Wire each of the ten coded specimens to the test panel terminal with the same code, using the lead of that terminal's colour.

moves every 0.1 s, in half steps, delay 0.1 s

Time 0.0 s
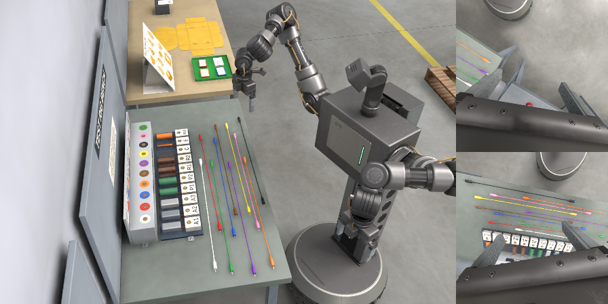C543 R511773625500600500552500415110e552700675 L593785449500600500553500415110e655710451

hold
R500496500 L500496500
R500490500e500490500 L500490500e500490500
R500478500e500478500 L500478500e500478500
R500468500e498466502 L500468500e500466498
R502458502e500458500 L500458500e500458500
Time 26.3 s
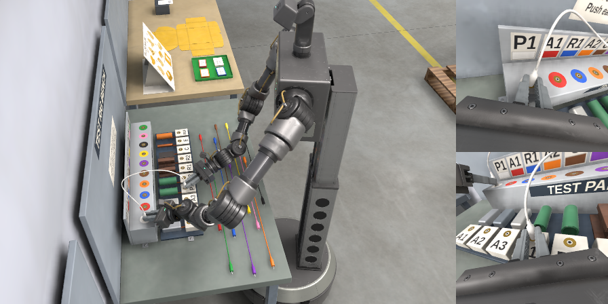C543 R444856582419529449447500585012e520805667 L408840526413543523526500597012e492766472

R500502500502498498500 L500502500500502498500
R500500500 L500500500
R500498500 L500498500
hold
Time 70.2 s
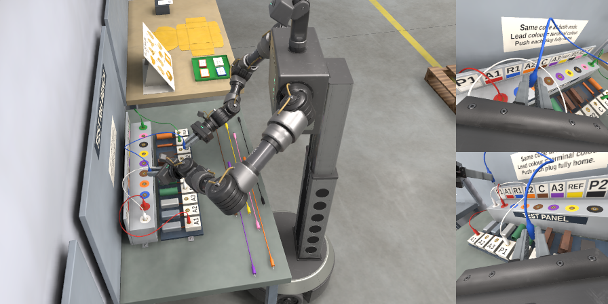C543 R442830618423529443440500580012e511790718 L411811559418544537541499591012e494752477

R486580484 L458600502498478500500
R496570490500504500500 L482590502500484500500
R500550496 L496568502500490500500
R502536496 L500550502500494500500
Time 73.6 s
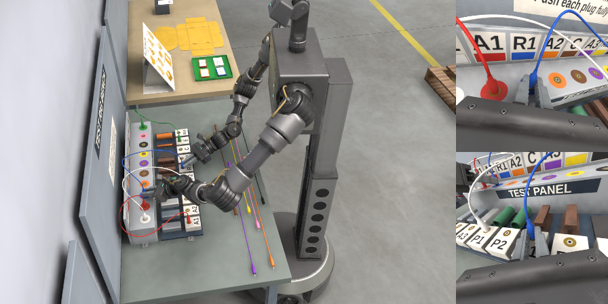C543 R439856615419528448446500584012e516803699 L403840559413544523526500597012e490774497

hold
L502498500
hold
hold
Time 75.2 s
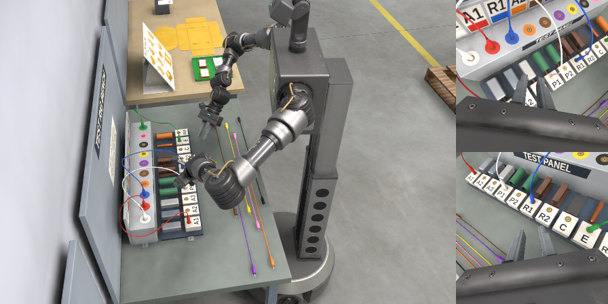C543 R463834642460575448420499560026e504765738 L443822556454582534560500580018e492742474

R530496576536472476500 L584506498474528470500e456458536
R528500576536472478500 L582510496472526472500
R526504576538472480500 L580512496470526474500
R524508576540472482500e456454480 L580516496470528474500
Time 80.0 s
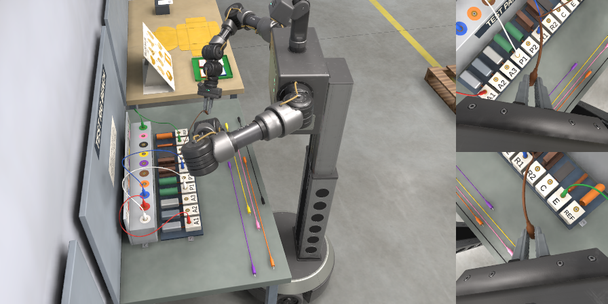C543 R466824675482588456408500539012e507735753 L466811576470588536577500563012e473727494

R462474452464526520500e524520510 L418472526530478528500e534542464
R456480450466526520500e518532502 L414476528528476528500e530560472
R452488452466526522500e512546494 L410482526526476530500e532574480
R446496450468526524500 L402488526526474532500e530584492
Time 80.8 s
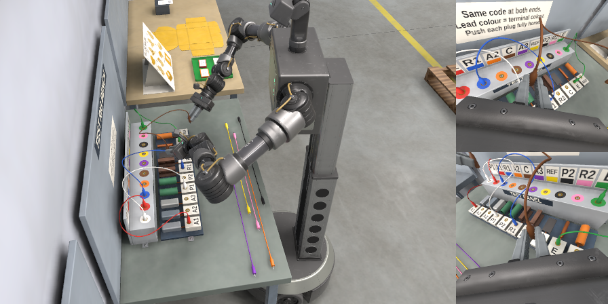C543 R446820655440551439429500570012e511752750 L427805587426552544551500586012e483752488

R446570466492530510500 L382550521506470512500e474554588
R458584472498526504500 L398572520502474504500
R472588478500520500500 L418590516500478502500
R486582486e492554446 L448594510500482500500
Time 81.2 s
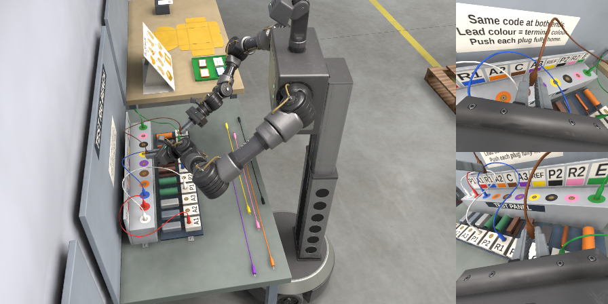C543 R435835649426543448443501582012e508771737 L404816590415544530533500594012e480764504

R494568490502504500500e494538458 L472586508500488500500
R500550496 L490564508
R502536496 L498548506
R500518500 L502526504
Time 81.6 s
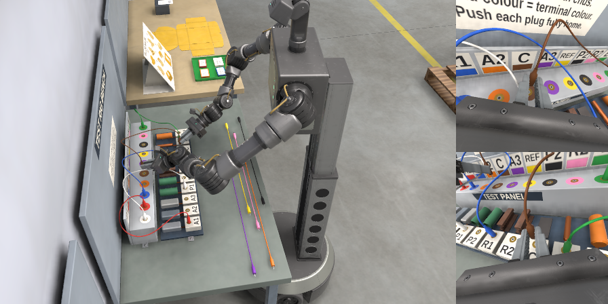C543 R434847648424543451446500584012e507779728 L398832591413544524526500597012e480773517

hold
hold
R502500498
hold
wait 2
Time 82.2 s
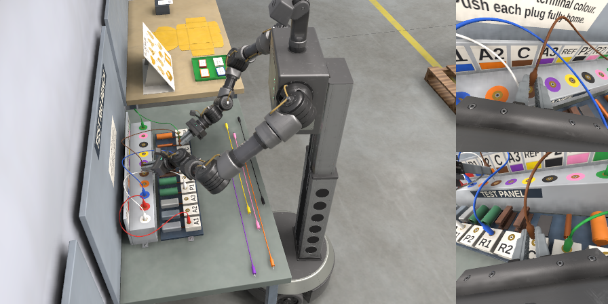C543 R434849647424543451446500584012e507781727 L399834591413544524527500596012e481775519

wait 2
R500508498 L500508498500498500500
R500518498498500502500 L500516498
R500520500 L500518500
R500518502 L500514500
R500518500 L500516500
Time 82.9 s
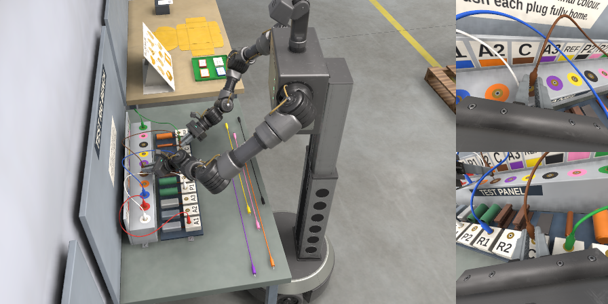C543 R434852647424542451446500584012e508783725 L398836591413544523526500597012e481776520

R500522498 L500522500
R500530498502500496500 L498532500498500496500
R500538498506500492500 L498538500498500492500
R500540498 L498540500
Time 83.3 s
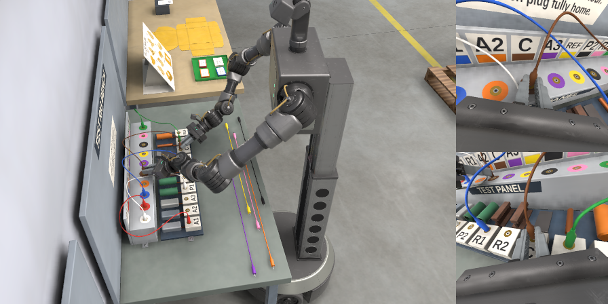C543 R433855647423542451446500584012e508785723 L398839591413543523526500597012e482778522

R500542498506500490500 L498538500496500492500
R500536498 L498540500
R500534498 L498538500496502488500
R500524498504498492500 L498528500498502490500
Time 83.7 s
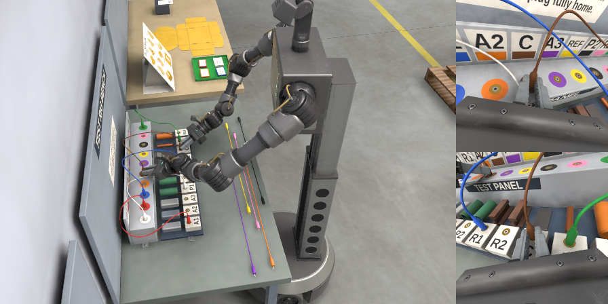C543 R433856647423542452447500585012e508785722 L398840591413543523525500597012e482779524

R502514498502498496500 L498518498498502494500
R502506500500498498500 L498508498498502496500
R502498500 L500502498498502498500
R502496500500498500500 L500500500498500500500
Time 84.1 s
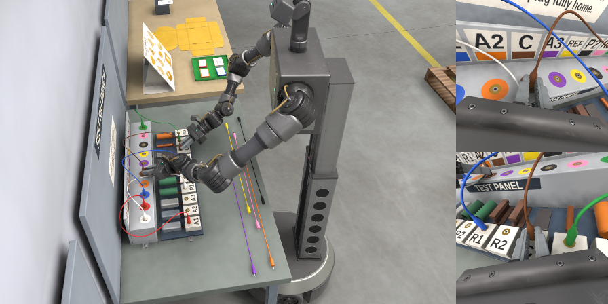C543 R433856647423542452447500585012e508786723 L398840591413543523526499597012e482779523

R502494500 L500498498
hold
hold
R502498500
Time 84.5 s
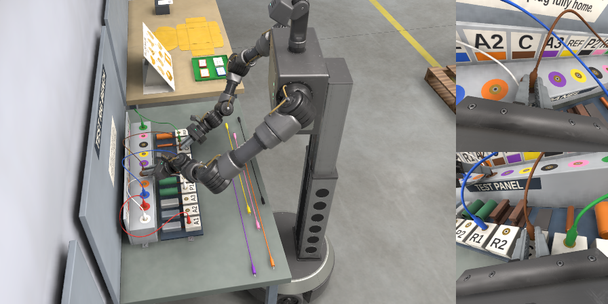C543 R433856647424543451446500584012e508785723 L398840591413544523526500597012e482778522

hold
hold
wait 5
R500500500500500500514 L500498498500500500514
hold
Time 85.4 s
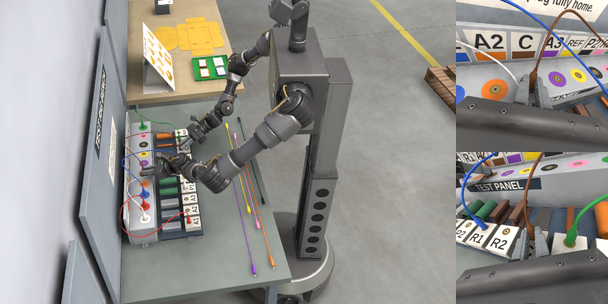C543 R433856647424542451446500584012e508785723 L398840591413544523526500597012e482778522

hold
hold
R504498502 L506498500
R512490508 L526484494
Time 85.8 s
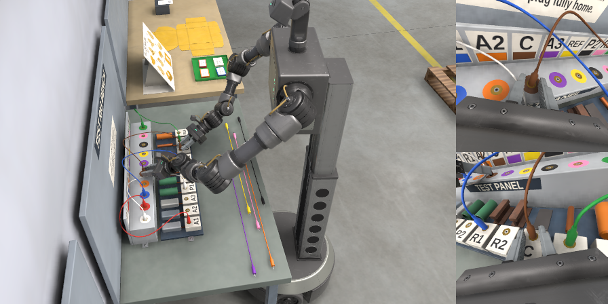C543 R433856647424542451446500584026e508785723 L398840591413544523526500597026e482778522

R524480514500500498500 L550466482498502496500
R532468516504494494500 L574448468496508488500
R538456514510488488500 L592438452494516480500
R538450512514482482500 L602442438492520474500
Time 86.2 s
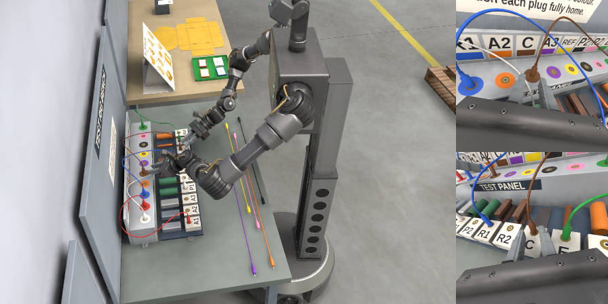C543 R438851650426545450444500583026e510782728 L410832587417549525529500596026e483775512

R542452506516476478500 L604454430490522472500
R546456500518474476500 L604468424488524470500e530422392
R552460496522472476500 L606478418484526468500
R556466490524470476500 L606484410482528466500
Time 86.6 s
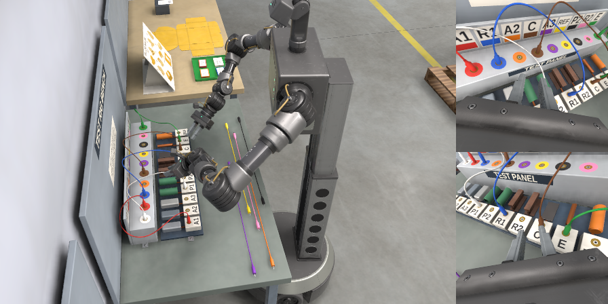C543 R447842651442561446432500573026e507768739 L431824572432566533544500590026e489761488

R558472486526470476500 L606494408480528466500
R560480482528470478500 L602500408478528466500
R558484478530468480500 L598504408478528466500
R556492478530468480500e428456456 L592508408476528468500e528440460
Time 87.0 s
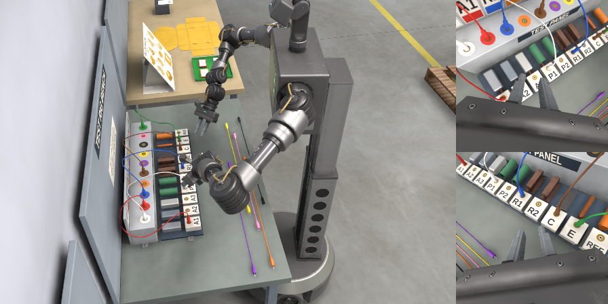C543 R459836648464578449418500558026e499756740 L452822554455583533561501580026e496746472

R554496478532470480500 L590510410474528470500
R554500476532470482500 L588512410472528470500
R554504474534470486500 L588516408470528472500
R554508472534470488500 L588518406470530474500
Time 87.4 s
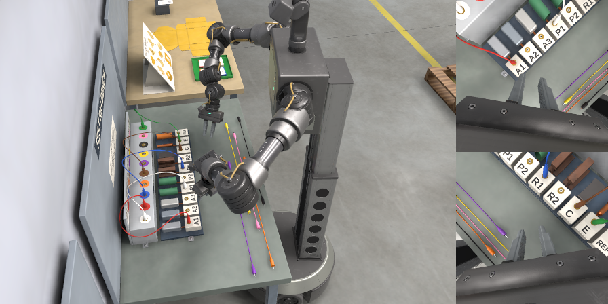C543 R470835643484591462408500539026e485748730 L469824536478595524575501566026e502736465

R552510470536470488500 L586522404468530474500
R550514470536470490500 L584524404466528476500
R550518470536470492500 L584528402466528478500
R548524468536470494500 L586532400466528482500e514502494
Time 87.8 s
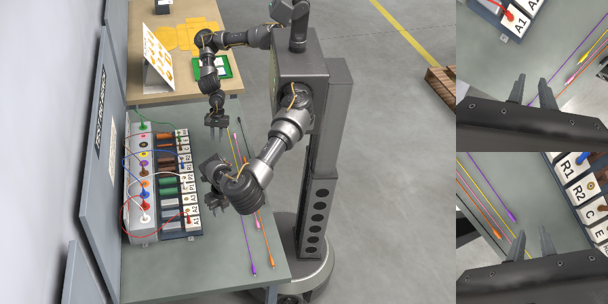C543 R481838638496598483402500519026e471745708 L487828517497600505587501550026e506733462

R548528468536470496500 L586536398464528484500
R546534468536470498500 L586542394464528484500
R542540470534472500500e497512340 L582550396466526486500
R534546474530476502500e509510352 L574560404468524490500
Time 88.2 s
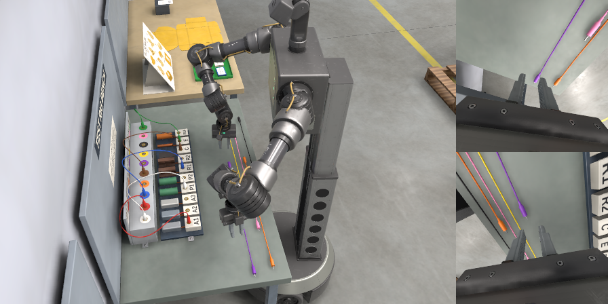C543 R490844631500600507400500498026e464748678 L504836496506598480595500531026e510735460

R524548480526478504500e521520376 L564568414470522492500
R514546490522484504500 L546570438476518494500
R508540496516488502500 L528566462482512496500
R502530500510494502500 L512554484488508498500
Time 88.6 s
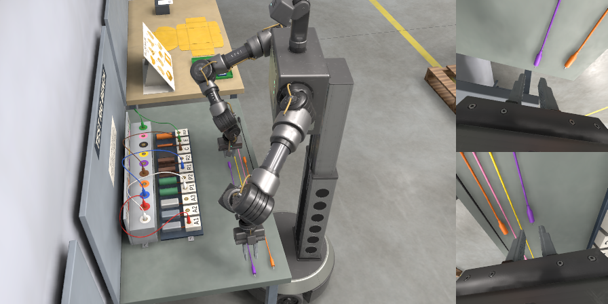C543 R494853627496597525401500484026e468752653 L515850480507592461598500517026e513744460

R500522502506498502500 L504538496492506500500
R500510500504500500500 L500520502
R502504500
R500500500500500500500 L500500500500500500500
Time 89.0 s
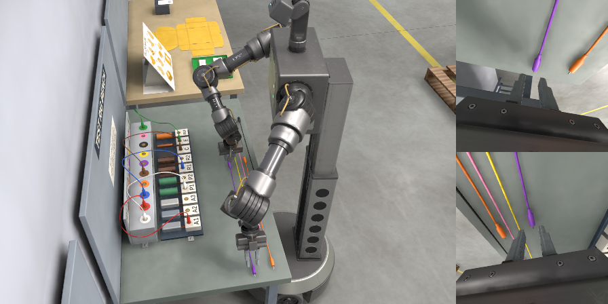C543 R494857627495596529402500482026e471756647 L516857479506590457599500514026e511751464

hold
R500504502 L500502502
R500518504500502500500 L502516504
R498534504500504500500 L506532504500498500500
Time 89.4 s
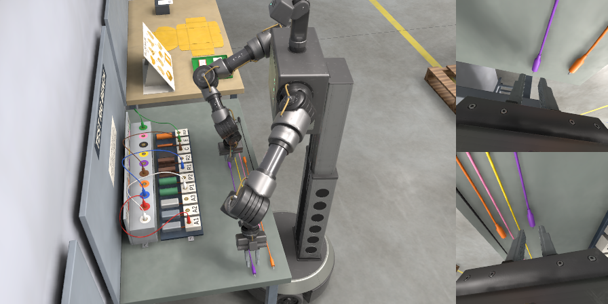C543 R494858627495596529402500482026e471756647 L516858479506590457599500514026e511751464

R498540502500504502500 L506540504
R498538502 L504538502
R500532502500502500500 L502530502
R500524500500502500474 L502522500500500500474
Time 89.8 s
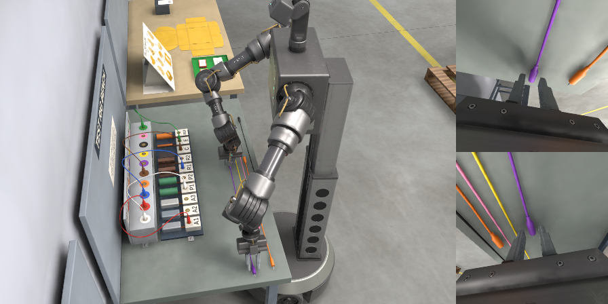C543 R494866628495596529401499484026e473761648 L517865479507590456599500515026e510756466

R500512500
L500504500
hold
R500492498498500500500 L498494502
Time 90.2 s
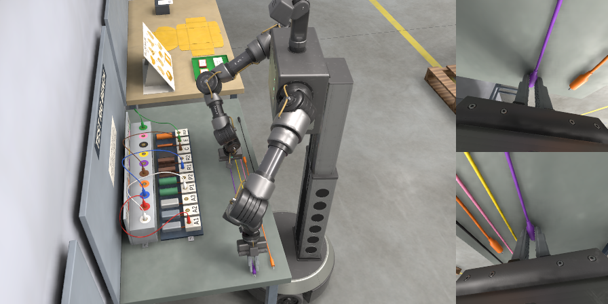C543 R494868628495596529401499485012e474763648 L517868479507590456599500515012e510757467

R500468492496502498500 L496468508504500500500
R496438484490506498500 L494440518510500502500e506456478
R490412478478514498500 L490416528520496504500
R484398476466520496500 L484406536530492506500
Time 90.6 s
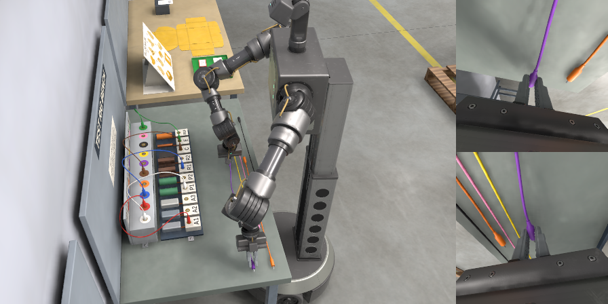C543 R493859626496597524401499488012e471759649 L516860482506592461599500515012e511753465

R474400478460524498500 L476410542536486506500
R466408478458524498500 L472420548538484508500
R458418480458524500500 L466432554538482510500
R452422482456524502500 L464440556538480510500
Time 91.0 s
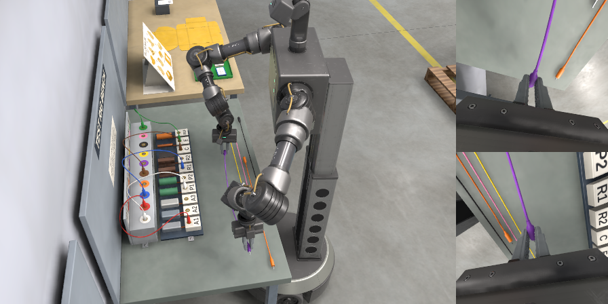C543 R488840621499600497400499504012e463745668 L512842490504599485597500525012e522737454

R450428482456526504500 L460448558538480512500
R446434484458526506500e515482614 L460454558538480514500
R442442486460524508500e522492606 L460460558536480516500
R438446486460524510500e530506602 L458464558536480516500
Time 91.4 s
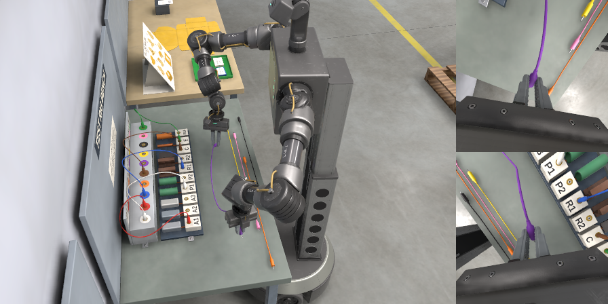C543 R477825618493595469402500522012e464738692 L503832502495599511592500538012e533730450

R436450486460526512500e536518596 L458470560536480518500
R432454488460526514500e542530588 L454472560534478518500
R430458490460526516500e546536578 L454476560534478520500
R426462490460526518500 L452478562534478522500
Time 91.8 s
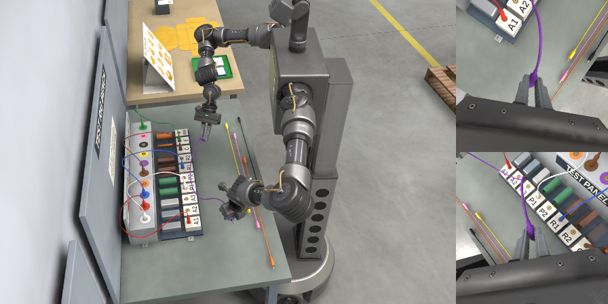C543 R464815615477582447408500539012e471741711 L494825514480592533586500552012e539728449

R424464490462526520500 L450482562532476524500
R422468490464526522500 L448486564530476524500
R416474490466528522500 L446490564530476526500
R410478490468530524500 L442492566530474528500
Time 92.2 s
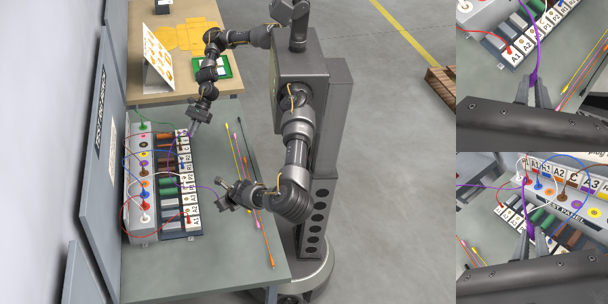C543 R448808613456561434417500555012e480750722 L484822528460579547576500565012e539730449

R406482490470530524500 L438496566528474528500
R402488490472532526500e522570472 L434500570526472530500e436582534
R396496490476532524500e510564452 L428508572524472530500
R386506491480534522500e500562434 L422518576520468530500
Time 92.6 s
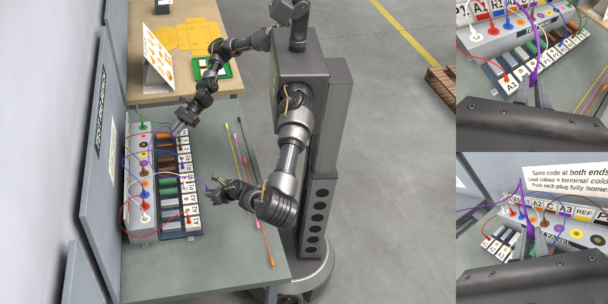C543 R429805612434539436430500572012e486764720 L471820541437558551563500578012e530742453

R376522487488536514500e488552414 L416536578514466522500
R378544485496536506500e480544398 L414552580508464514500
R394572484500536502500e486544388 L422572574502466506500
R418596486500532500500 L438590566500470502500
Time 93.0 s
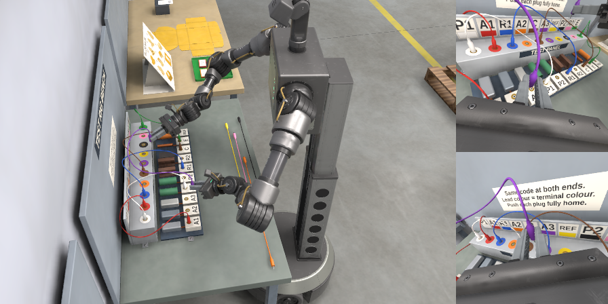C543 R404810610417529452450500586012e484774705 L454828557419544540544500590012e516767469

R454600488500524500500 L462592548500476500500
R482588488500516500500 L482584532500480500500
R498570490500508500500 L496566516498486498500
R504548492500504498500 L500546508498492498500
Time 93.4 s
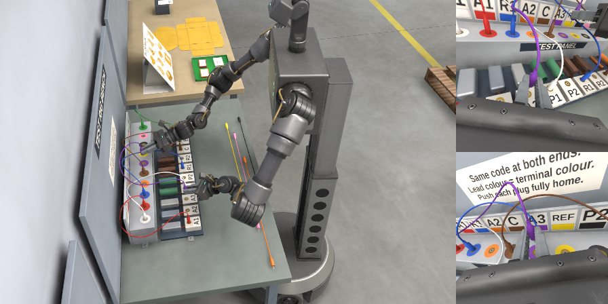C543 R395829609411528465464500593012e485783686 L446845565414543526529500596012e511786489

R502524496 L500524502
R502510496 L502510502500498500500
hold
R502500498
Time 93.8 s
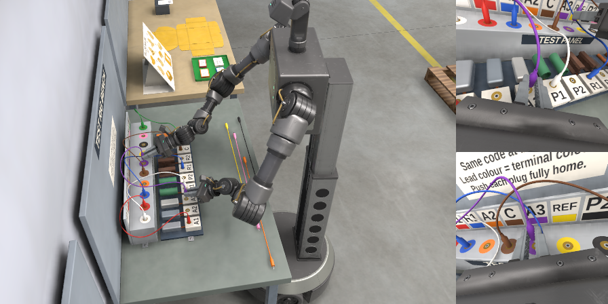C543 R395834608410529466465500594012e487786681 L446849566413544523526500596012e512790494

hold
R500504500 L500502500
R500512500500498502500 L498508500
R500520500500498504500 L498512498
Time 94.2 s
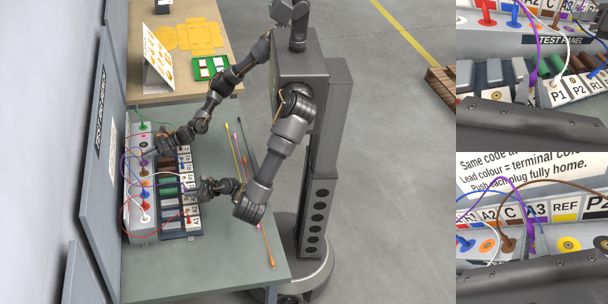C543 R395834608411529466464500593012e487786680 L446850566413544523526500596012e512790494

R500520500 L500514498
R502518498 L500516500
R500518500 L500518500
R500524500500502498500 L498524500500500498500
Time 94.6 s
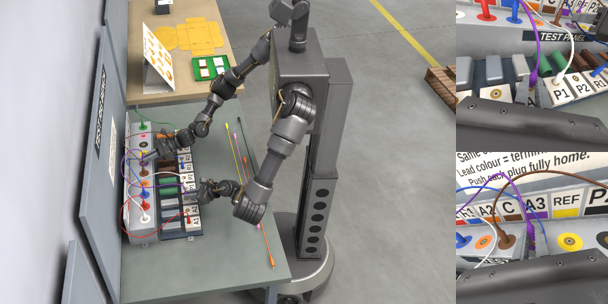C543 R395838608410527465464499593012e488788678 L446853566413544523526500596012e513791495

R500534500502500494500 L500534500500500494500
R498542498504500490500 L498538500498500492500
R498544498 L498538500496500490500e492502510
R498540498504500490500 L498538500e490500508
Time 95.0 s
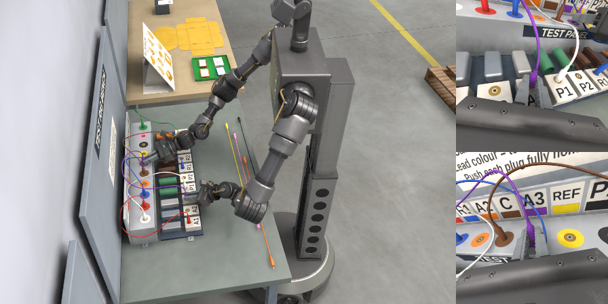C543 R395841608410528466465500594012e489788674 L446855566413544523526500597012e513792497

hold
R500532498 L498534500496502490500
R500522500502498494500 L498522500498502492500
R502512500500498496500 L500512500498502494500
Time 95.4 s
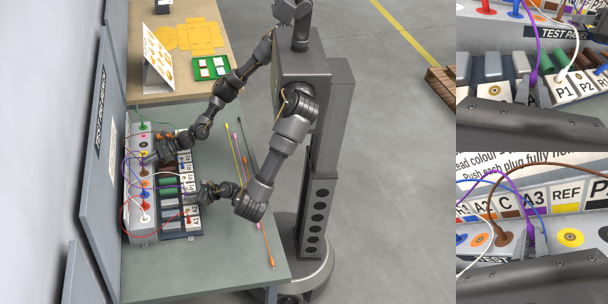C543 R395841608410528466465500594012e489788672 L446855566413543523525500597012e512792497

R502504500500498498500 L500504500498502496500
R502500500 L500500500498502498500
R502496500500500500500 L500498500
L500496500500500500500
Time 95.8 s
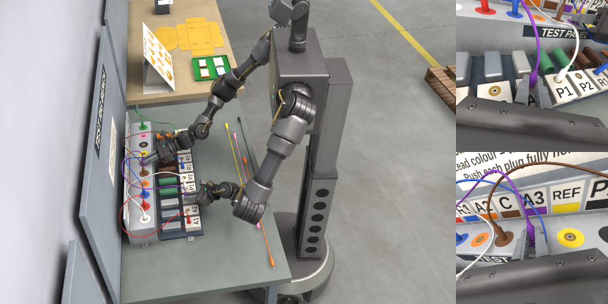C543 R395841608411528465464500593012e489789675 L446855566413544523526500597012e513792496

hold
hold
R502496500500500502514 L500496500500500502514
hold
hold
